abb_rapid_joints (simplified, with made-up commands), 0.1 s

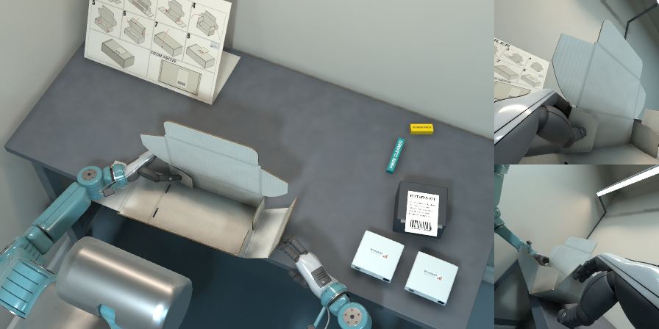R joints 26 43 -26 104 120 -39 -67, 500 -120 880, 25 71 -66, 35 57 74, 64, tips 15 9 124, 21 85 126, 5 90 126. L joints 25 37 -14 76 138 -42 -44, 582 247 847, 24 -92 -30, -89 -8 -45, 1, tips 15 -40 123, 19 -59 125, 5 -54 121. Torso joints 231. Base. Camera -143 -414 2454, 44 28 -85, 51 -86 -1
T_ROB_R: MoveAbsJ [26.3,43.3,-25.7,104.1,119.6,-38.8,-66.9], v10, fine, tool0;
T_ROB_R: g_MoveTo 63.9;
T_ROB_R: Set_thumb [15.0,8.8,124.2];
T_ROB_R: Set_index [21.1,85.1,125.6];
T_ROB_R: Set_middle [4.7,90.3,125.6];
T_ROB_L: MoveAbsJ [24.8,37.1,-14.0,76.0,138.4,-41.7,-43.6], v10, fine, tool0;
T_ROB_L: g_MoveTo 1.3;
T_ROB_L: Set_thumb [15.1,-39.9,122.8];
T_ROB_L: Set_index [18.8,-58.6,124.8];
T_ROB_L: Set_middle [5.0,-53.8,121.3];
Set_torso [231.2];
Set_base [0.0,0.0,0.0];

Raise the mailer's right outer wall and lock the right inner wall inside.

T_ROB_R: MoveAbsJ [27.6,49.9,-33.7,113.3,107.8,-22.1,-47.8], v400, fine, tool0;
T_ROB_R: g_MoveTo 55.0;
T_ROB_R: Set_thumb [15.5,11.5,124.2];
T_ROB_R: Set_index [21.1,84.5,125.6];
T_ROB_R: Set_middle [4.1,88.0,125.6];
T_ROB_L: MoveAbsJ [24.8,36.9,-14.0,75.8,138.3,-42.0,-44.0], v30, fine, tool0;
T_ROB_L: g_MoveTo 0.0;
T_ROB_L: Set_thumb [10.3,-60.0,113.7];
T_ROB_L: Set_index [19.9,-35.7,113.9];
T_ROB_L: Set_middle [5.1,-48.6,118.7];
